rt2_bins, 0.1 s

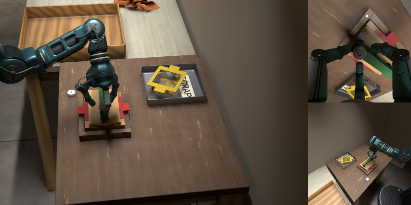R 490 -199 124, 0 0 -100, 38 93 0, 46, tips 0 -29 152, 31 18 153, -25 14 152. Base. Camera -142 -1124 1061, 52 56 -64, 75 -66 2

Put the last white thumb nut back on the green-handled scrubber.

0 128 131 135 128 128 135 182 128 128 128 128 128 128 128 128 128 128 128 128
